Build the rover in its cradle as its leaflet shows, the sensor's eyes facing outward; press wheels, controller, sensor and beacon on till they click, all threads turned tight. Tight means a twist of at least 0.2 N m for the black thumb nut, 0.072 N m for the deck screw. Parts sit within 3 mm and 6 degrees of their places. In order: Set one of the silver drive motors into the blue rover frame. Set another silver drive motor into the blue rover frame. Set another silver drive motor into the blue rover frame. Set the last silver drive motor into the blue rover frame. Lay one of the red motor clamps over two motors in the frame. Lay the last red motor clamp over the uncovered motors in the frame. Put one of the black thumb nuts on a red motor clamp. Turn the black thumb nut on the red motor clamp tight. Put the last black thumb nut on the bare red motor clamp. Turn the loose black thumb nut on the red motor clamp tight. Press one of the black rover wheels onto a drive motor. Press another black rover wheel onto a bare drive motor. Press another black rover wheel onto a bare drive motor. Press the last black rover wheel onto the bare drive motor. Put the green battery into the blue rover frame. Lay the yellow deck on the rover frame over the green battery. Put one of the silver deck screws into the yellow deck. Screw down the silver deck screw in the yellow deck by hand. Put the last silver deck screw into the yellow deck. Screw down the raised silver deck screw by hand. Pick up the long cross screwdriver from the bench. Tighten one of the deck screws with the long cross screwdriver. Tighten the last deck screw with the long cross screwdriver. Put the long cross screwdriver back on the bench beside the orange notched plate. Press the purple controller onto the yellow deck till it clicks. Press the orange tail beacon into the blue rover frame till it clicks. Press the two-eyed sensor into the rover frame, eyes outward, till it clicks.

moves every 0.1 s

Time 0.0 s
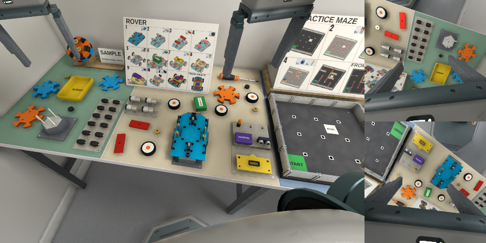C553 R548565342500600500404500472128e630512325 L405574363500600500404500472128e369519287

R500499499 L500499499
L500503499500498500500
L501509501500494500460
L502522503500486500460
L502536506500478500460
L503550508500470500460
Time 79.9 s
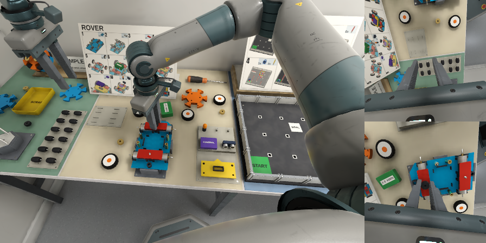C553 R479626341500600500453500411022e559536358 L413588354500600501494501400041e366518283

R501499498500574500500
R501499499500574500500
R500499499500574500500e500498500
R500499499500574500500
R500499499500575500500
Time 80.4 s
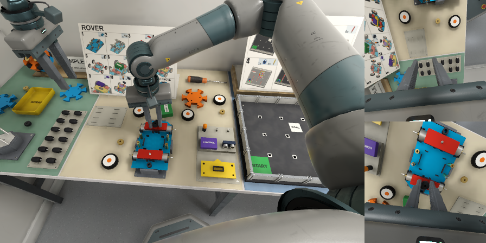C553 R479626341500600500400500495022e559535357 L413588354500600501494501400041e366518283

R500499499500575500500e500498500
R500499499500575500500
R500499499500574500500
R501499499500574500500e500498500
R501499499500574500500
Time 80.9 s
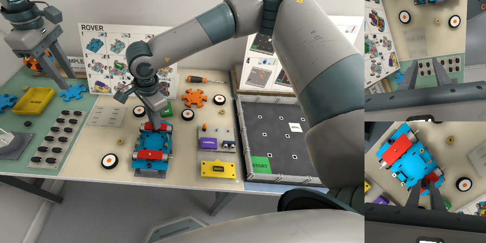C553 R478626341499600500446499584022e558534357 L413588354500600500494500400041e366518283

R501499499500574500500
R501499499500574500500e499498500
R501499499500575500500
R501499499500575500500
R501499499500575500500e499498500
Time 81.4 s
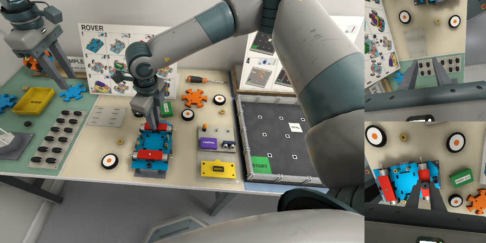C553 R478626341500600501546500589022e558533357 L413588354500600501494501400041e366518283

R501499500500574500500
R501499500500574500500
R501499499500574500500e499497500
R501499499500574500500
R501499499500574500500
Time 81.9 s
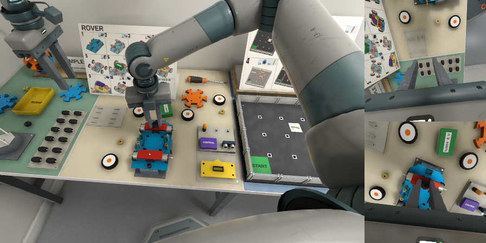C553 R478627341500600501600500506022e557532357 L413588354500600501494501400041e366518283

R501499499500575500500e498496499
R501499499500575500500
R501499499500574500500
R501498499500558500500
R501498499500535500500
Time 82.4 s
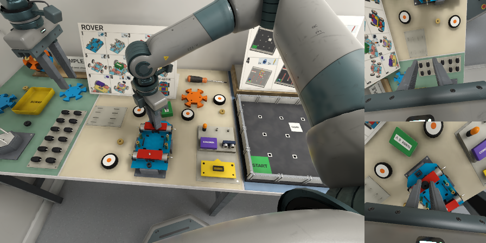C553 R479626341501600500558500418022e557530357 L413587354500600501494501400041e366518283

hold
hold
hold
hold
R501498500500488500510
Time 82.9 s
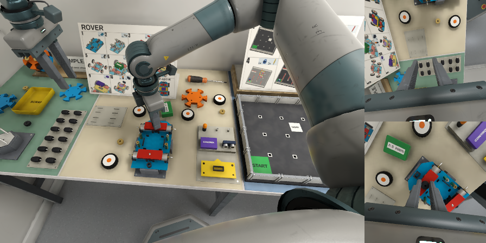C553 R479626341501600500547500412022e557530357 L413587354500600501494500400041e366518283

R500498499500474501500
R501499499500455501500e502504501
R501500499500441500500
R501500499500432500500
R500500499500428500500e501505501
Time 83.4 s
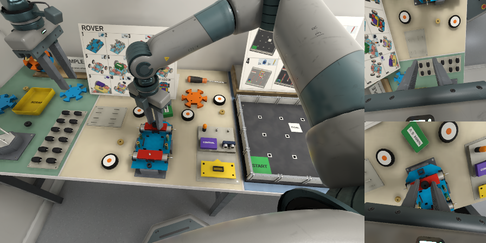C553 R479626341500600500589500454032e557532357 L413588354500600501494501400041e366518283

R500499499500427500500
R501499499500426501500
R501499499500426501500e500503500
R501499499500426501500
R501499499501426500500
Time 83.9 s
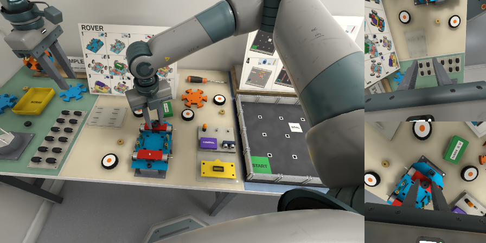C553 R479626341500600500585500552032e558532357 L413588354500600501494501400041e366518283

R500499499501426500500
R501499499500426500500
R501499499500426500500e499504500
R501500499500426500500
R501499499500426500500
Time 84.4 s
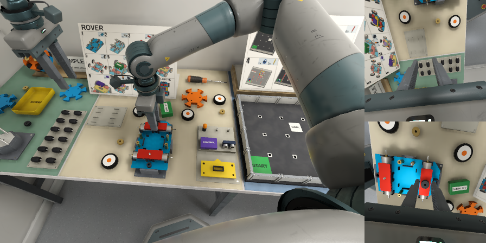C553 R479626341500600500498500600032e558533357 L413588354500600501494500400041e366518283

R501499499500426500500e501505501
R501499499500426500500
R501499499500426500500e499501500
R501500499500425500500
R500499499500425500500
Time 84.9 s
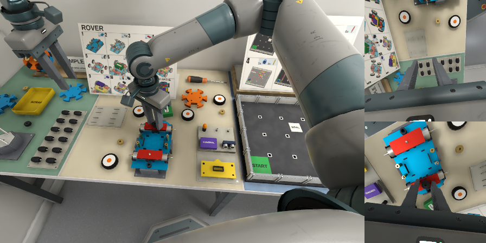C553 R479626341500600500413500548032e558534357 L413588354500600500494500400041e366518283

R500499499500426500500
R501499500500426500500e499502500
R501499500500426500500
R501499499500426500500
R501499499500426500500
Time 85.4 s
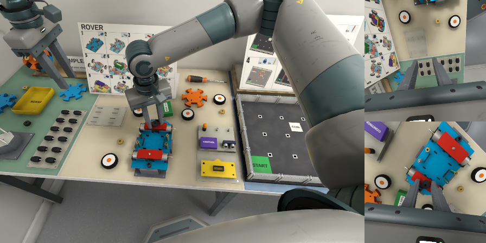C553 R478625341500600500414500449032e559535357 L413587354500600501494501400041e366518283

R501499499501426500500e501504501
R501499499501426501500
R501499499500426500500e498499500
R501500499500442500500
R500499500500465500500
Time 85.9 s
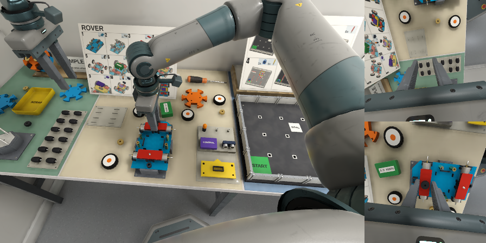C553 R479626341500600500497500400032e559536357 L413588354500600501494500400041e366518283

hold
hold
R501499499
hold
R501500499500504500485
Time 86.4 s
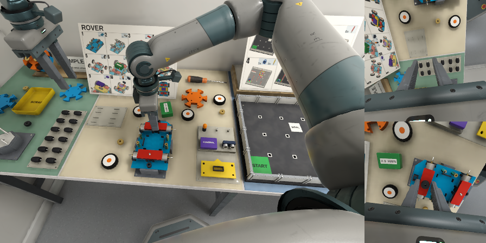C553 R478626341500600500510500401032e559536357 L413588354500600501494501400041e366518283

R501500499500514500500
R501500499500529500500
R501499499500547500500
R501499499500561500500
R501499500500569500500e500499500
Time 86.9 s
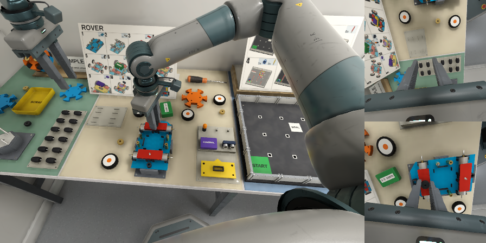C553 R478626341500600500458500409023e559536357 L413588354500600501494501400041e366518283

R501499500500573500500
R502499500500574500500
R502499500500574500500e500499500
R502499500500574500500
R502499499500574500500
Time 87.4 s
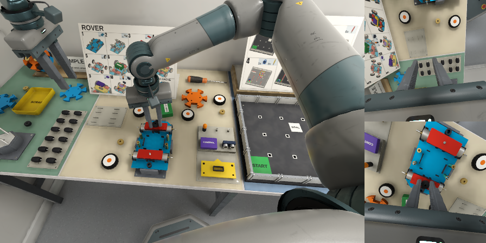C553 R479626341500600500401500490023e559536357 L413588354500600501494501400041e366518283

R502499499500574500500e500499500
R502499499500574500500
R502499499500574500500
R502499499500574500500e500499500
R502499499500574500500
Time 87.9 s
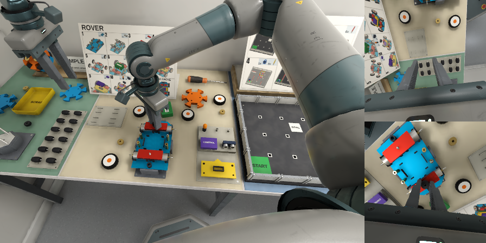C553 R479626341500600500441500581023e559535357 L413588354500600501494500400041e366518283

R502499499500574500500e497496499
R502499498500574500500
R502499498500574500500
R502499498500574500500
R502499498500574500500e498498500
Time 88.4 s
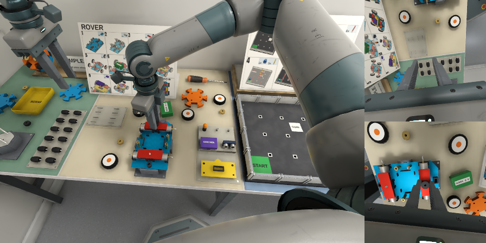C553 R479625341500600500540500592023e558533357 L413587354500600500494500400041e366518282

R502499498500574500500
R502499498500574500500
R501499498500574500500e499499500
R501499498500574500500
R501499498500575500500e499497500
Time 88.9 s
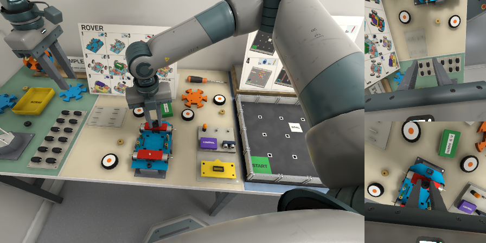C553 R478626341500600501599500512023e558533357 L413588354500600500494500400041e366518283

R501499498500575500500
R501499498499574500500e497495499
R501499498499574500500
R501499498500571501500
R500499498500553500500
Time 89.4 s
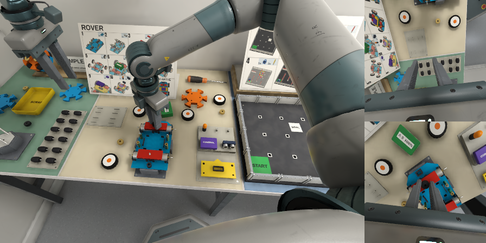C553 R479626341500600500562500422023e557531357 L413588354500600500494500400041e366518283

R500499498500531500500
hold
hold
hold
hold
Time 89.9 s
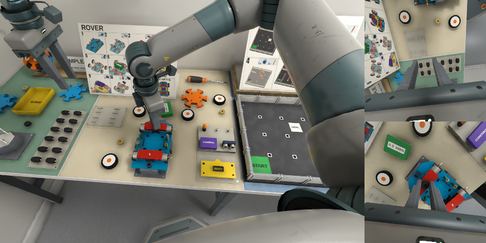C553 R478626341500600500547500412023e557530357 L413588354500600501494501400041e366518283

R501499499500488500510
R501499499500474500500
R501499499500455500500
R501500500500441500500
R501500500500432500500e502505501
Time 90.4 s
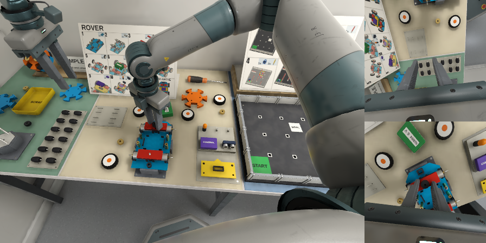C553 R478626341500600500584500446033e557532357 L413588354500600501494501400041e366518283

R501500500500428500500
R501499499500426500500
R501499499500426500500e502504501
R501499499500426500500
R501500499500426500500
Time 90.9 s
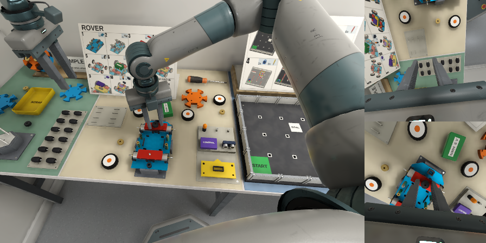C553 R478626341500600500590500544033e558533357 L413588354500600501494501400041e366518283

R501500499500426500500e500502500
R501500499500426500500
R501499499500426500500
R501499499500426500500
R501499499500426500500e502503501
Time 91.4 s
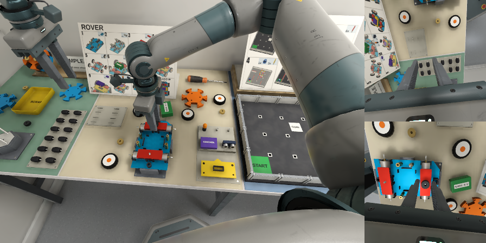C553 R479626341500600500507500600033e558534357 L413587354500600501494501400041e366518283

R501499500500426500500
R501499500500426500500
R501499499500426500500e500502500
R501499499500426500500
R501499499500426500500
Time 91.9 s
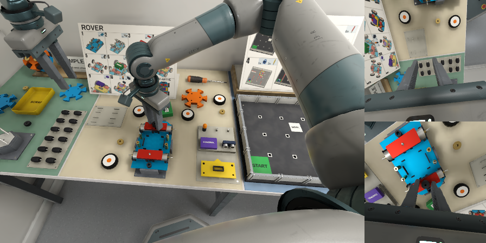C553 R479626341500600500418500557033e558534357 L413588354500600500494500400041e366518283

R501499499500426500500
R501499499500426500500e499502500
R501499500500426500500
R500499500500426500500
R500499499500426500500
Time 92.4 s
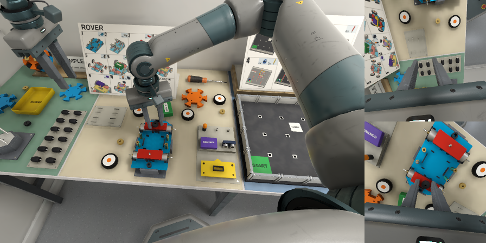C553 R479626341500600500409500458033e559535357 L413587354500600501494501400041e366518283

R501500499500426500500e498501500
R501500499501426500500
R501499499501425500500
R501499499501426500500
R501499499500442500500
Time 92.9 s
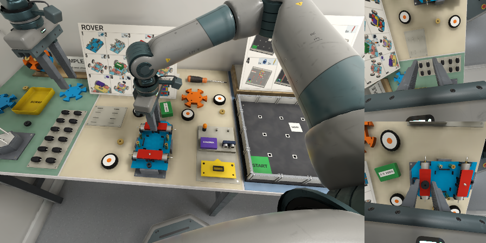C553 R479626341500600500490500400033e559536357 L413588354500600501494501400041e366518283

R501499499500465500500
hold
hold
hold
hold
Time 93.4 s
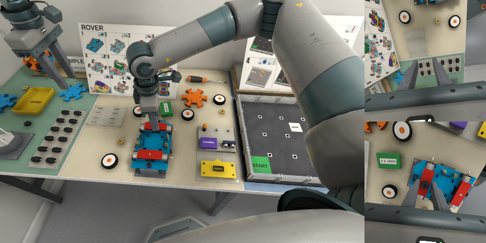C553 R479626341500600500511500401033e559536358 L413588354500600501494501400041e366518283

R500500500500512500481
R500500500500526500500
R500500499500545500500e498498500
R500500499500559500500
R500500499500568500500
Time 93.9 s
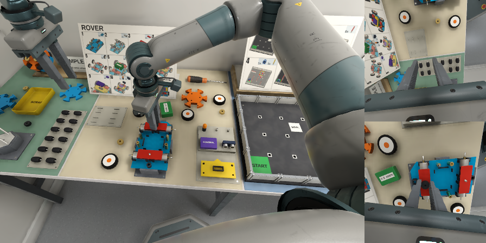C553 R478626341500600500462500408023e559536358 L413588354500600501494501400041e366518283

R500500500500572500500
R500500500500574500500e498500500
R500499500500574500500
R500499501500574500500
R500499501500574500500e498499500
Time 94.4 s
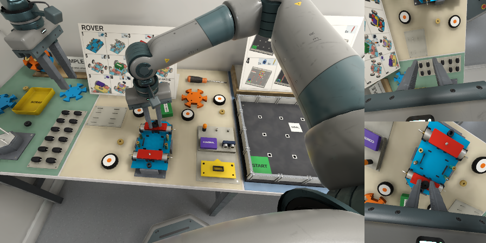C553 R478626341500600500401500485023e558536358 L413588354500600501494501400041e366518283

R500499501500574500500
R501499501501574500500
R501499501501574500500e496498499
R501499501500574500500
R502499501500574499500
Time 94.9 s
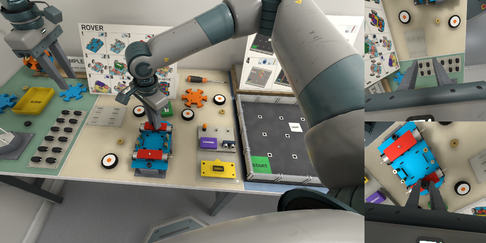C553 R478626341500600500437500578023e558535357 L413587354500600501494501400041e366518283

R502499501500574499500e499498500
R502499501500574499500
R502499501500575499500
R503499500500575500500e498496499
R503499500500574500500
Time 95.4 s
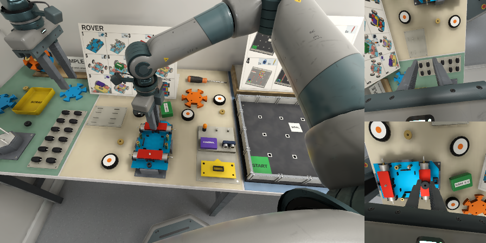C553 R478626341500600500535500594023e558534357 L413588354500600501494501400041e366518283

R503499500500574500500
R503499500500574500500
R503499499500574500500e501498500
R503499499500574500500
R503499499500574500500
